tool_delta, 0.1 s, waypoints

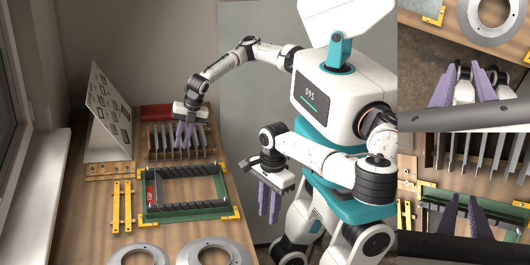R -76 1028 1605, -27 96 -2, 96 27 11, 20. L 185 917 1067, 0 100 1, -57 0 82, 31. Base. Camera 1135, 0 52 85, 100 1 0

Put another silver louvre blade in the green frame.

R575545484513499500500 L500500500500500499500 B500500500
